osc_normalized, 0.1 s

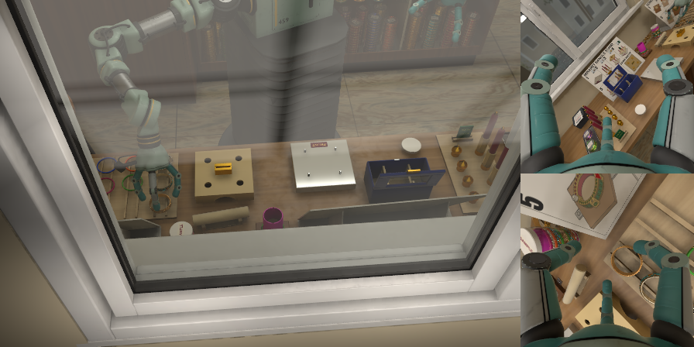R 477 -599 70, 48 -15 -86, -82 26 -50, 84, tips 0 -50 147, 43 25 147, -43 25 147. L 434 274 350, 60 -79 -7, -79 -59 -15, 142, tips 0 82 147, 71 -41 147, -71 -41 147. Base. Camera 1416 -694 1294, -57 24 -78, 41 91 -2

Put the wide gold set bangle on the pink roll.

[0.003, 0.003, 0.004, 0.000, 0.000, 0.000, -0.18, 0.000, 0.000, 0.000, 0.000, 0.000, 0.000, 0.000, 0.000, 0.000, 0.000, 0.000, 0.000, 0.000, 0.000, 0.000, -1.00, 0.000, 0.000, 0.000, 0.000, 0.000, 0.000, 0.000, 0.000, 0.000, 0.000, 0.000, 0.000]
